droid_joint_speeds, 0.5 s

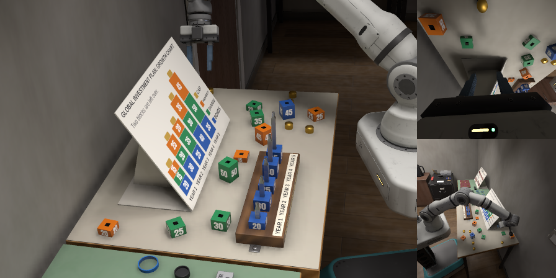R joints 44 49 67 25 83 51, 565 -363 141, 10 49 -86, -98 22 1, 46. Torso joints 454. Base. Camera 594 1162 861, -2 -84 -54, -99 8 -8

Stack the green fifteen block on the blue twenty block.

[-0.02, 0.27, -0.25, 0.08, -0.13, 0.20, 0.58, 0.000, 0.000, 0.000, 0.000]
